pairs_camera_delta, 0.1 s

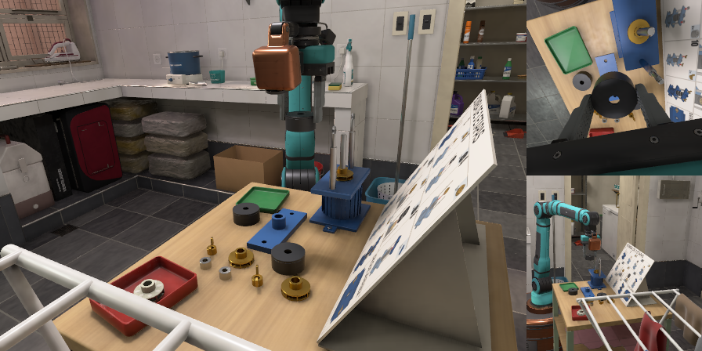R 70 -115 671, 4 93 36, 88 14 -46, 57. Camera 1170, -5 -93 -36

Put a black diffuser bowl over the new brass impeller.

position x=+63 y=-11 z=+14 rotation rx=+0.1 ry=+0.2 rz=-0.4 grip=-10
